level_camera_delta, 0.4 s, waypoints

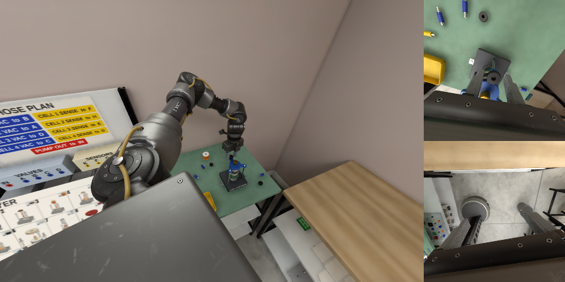R 571 314 -269, 0 100 0, 56 0 -83, 110. L 112 606 566, 0 100 0, 86 0 52, 42. Head 56 41. Camera 1633, 0 65 76, 100 0 0

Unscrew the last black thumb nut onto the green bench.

R500500500500500500500 L499500499500500500460
